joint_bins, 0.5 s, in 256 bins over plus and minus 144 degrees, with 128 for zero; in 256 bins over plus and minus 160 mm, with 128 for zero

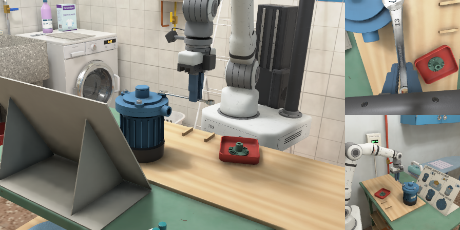R joints -21 16 97 0 68 -79, 528 179 198, 0 0 -100, -98 -18 1, 12. Torso joints 422. Base. Camera 1234 792 493, -67 -66 -35, -71 71 3

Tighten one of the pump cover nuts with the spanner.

129 132 122 128 130 144 0 128 128 128 128
